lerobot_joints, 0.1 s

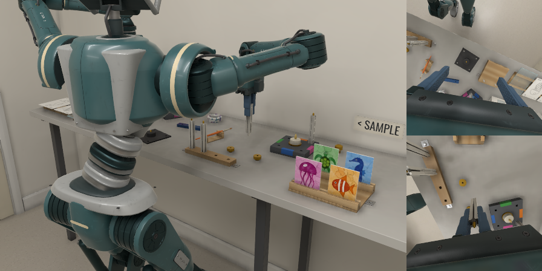R joints 105 43 -107 102 -81 82 -25, 460 -189 155, -1 -1 -100, 99 -14 -1, 15. L joints -24 130 38 118 126 -80 46, 367 255 285, 0 0 -100, 0 100 0, 110. Torso joints 374. Base. Camera -747 -707 562, 81 47 -35, 50 -87 -1
{"right_j1.pos": 104.6, "right_j2.pos": 43.0, "right_j3.pos": -106.6, "right_j4.pos": 102.3, "right_j5.pos": -80.8, "right_j6.pos": 82.0, "right_j7.pos": -24.7, "right_grip.pos": 14, "left_j1.pos": -23.6, "left_j2.pos": 130.4, "left_j3.pos": 37.7, "left_j4.pos": 117.9, "left_j5.pos": 125.8, "left_j6.pos": -79.6, "left_j7.pos": 46.0, "left_grip.pos": 100, "t1.pos": 373.9, "forward.pos": 0.0, "left.pos": 0.0, "turn_left.pos": 0.0}

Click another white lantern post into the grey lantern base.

{"right_j1.pos": 103.8, "right_j2.pos": 42.0, "right_j3.pos": -107.3, "right_j4.pos": 91.2, "right_j5.pos": -80.4, "right_j6.pos": 82.1, "right_j7.pos": -35.3, "right_grip.pos": 7, "left_j1.pos": -23.7, "left_j2.pos": 130.3, "left_j3.pos": 37.7, "left_j4.pos": 118.0, "left_j5.pos": 125.7, "left_j6.pos": -79.5, "left_j7.pos": 46.0, "left_grip.pos": 100, "t1.pos": 374.8, "forward.pos": 0.0, "left.pos": 0.0, "turn_left.pos": 0.0}
